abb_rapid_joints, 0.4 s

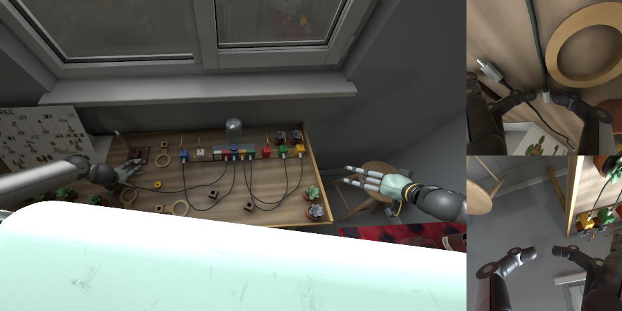R joints 68 100 -113 119 -7 -13 2, 430 -462 937, 62 12 -77, -3 99 13, 21, tips 0 -20 129, 23 102 129, 0 19 130, -23 103 129. L joints -3 74 -42 96 -35 -37 71, 349 550 763, 18 28 -94, -95 31 -9, 22, tips 0 21 128, 23 -101 131, 0 -19 131, -23 -104 128. Torso joints 847. Base. Camera 117 8 1556, 48 6 -87, 12 -99 0
T_ROB_R: MoveAbsJ [68.2,99.9,-112.9,119.0,-7.2,-13.4,1.9], vmax, fine, tool0;
T_ROB_R: g_MoveTo 21.3;
T_ROB_R: Set_thumb [0.0,-20.2,128.6];
T_ROB_R: Set_index [23.0,102.3,129.1];
T_ROB_R: Set_middle [0.0,18.8,130.3];
T_ROB_R: Set_ring [-23.0,102.7,129.0];
T_ROB_L: MoveAbsJ [-2.6,73.9,-41.7,96.0,-35.1,-36.7,70.7], vmax, fine, tool0;
T_ROB_L: g_MoveTo 21.6;
T_ROB_L: Set_thumb [0.0,20.7,128.3];
T_ROB_L: Set_index [23.0,-101.1,130.5];
T_ROB_L: Set_middle [0.0,-18.6,130.6];
T_ROB_L: Set_ring [-23.0,-103.8,128.1];
Set_torso [847.2];
Set_base [0.0,0.0,0.0];

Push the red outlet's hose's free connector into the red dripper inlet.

T_ROB_R: MoveAbsJ [68.2,99.8,-112.9,119.0,-7.2,-13.4,1.9], vmax, fine, tool0;
T_ROB_R: Set_thumb [0.0,-20.0,128.5];
T_ROB_R: Set_index [23.0,102.3,129.0];
T_ROB_R: Set_middle [0.0,18.7,130.3];
T_ROB_R: Set_ring [-23.0,102.7,129.2];
T_ROB_L: MoveAbsJ [-2.3,72.8,-42.0,95.8,-35.1,-39.0,70.7], vmax, fine, tool0;
T_ROB_L: g_MoveTo 21.0;
T_ROB_L: Set_thumb [0.0,19.9,129.7];
T_ROB_L: Set_index [23.0,-102.5,129.4];
T_ROB_L: Set_middle [0.0,-17.3,130.6];
T_ROB_L: Set_ring [-23.0,-102.9,128.8];
Set_base [-0.1,0.0,0.0];
